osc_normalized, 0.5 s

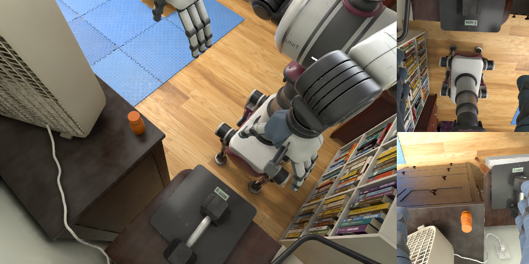R 449 -284 563, 0 0 -100, 0 100 0, 126, tips 0 -75 145, 23 74 147, 0 74 147, -23 74 147. L 527 64 500, 0 0 -100, 0 -100 0, 126, tips 0 76 145, 23 -74 147, 0 -74 147, -23 -74 147. Camera 780 45 964, -36 -26 -90, -66 75 5

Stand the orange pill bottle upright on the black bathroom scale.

[0.113, -0.001, -0.185, 0.004, -0.191, 0.000, -0.68, 0.000, 0.081, 0.002, 0.000, -0.084, 0.002, 0.000, -0.084, 0.002, 0.000, -0.084, 0.002, 0.000, 0.000, 0.000, 0.000, 0.000, 0.000, -1.00, 0.000, 0.000, 0.000, 0.000, 0.000, 0.000, 0.000, 0.000, 0.000, 0.000, 0.000, 0.000]
